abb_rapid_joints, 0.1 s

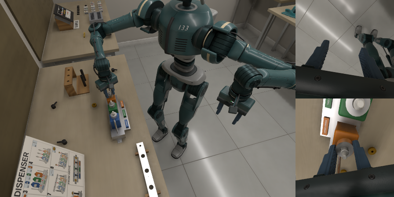R joints 71 42 -85 104 75 -87 -24, 437 -167 953, 0 0 -100, 100 -6 0, 31. L joints 122 105 -104 132 -84 108 -150, 258 409 1109, 0 -1 -100, 0 -100 1, 60. Torso joints 485. Base. Camera 771 486 1687, -47 -48 -74, -70 71 -2
T_ROB_R: MoveAbsJ [71.4,42.0,-84.6,104.5,74.9,-86.9,-24.3], vmax, fine, tool0;
T_ROB_R: g_MoveTo 31.4;
T_ROB_L: MoveAbsJ [122.3,105.0,-104.5,132.5,-84.0,107.7,-150.3], vmax, fine, tool0;
T_ROB_L: g_MoveTo 59.7;
Set_torso [485.2];
Set_base [0.0,0.0,0.0];

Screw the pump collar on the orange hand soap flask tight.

T_ROB_R: MoveAbsJ [71.2,42.0,-84.3,104.5,74.9,-86.8,-22.4], vmax, fine, tool0;
T_ROB_R: g_MoveTo 25.1;
T_ROB_L: MoveAbsJ [122.2,105.0,-104.5,132.4,-84.0,107.7,-150.4], vmax, fine, tool0;
Set_base [0.2,0.1,0.0];
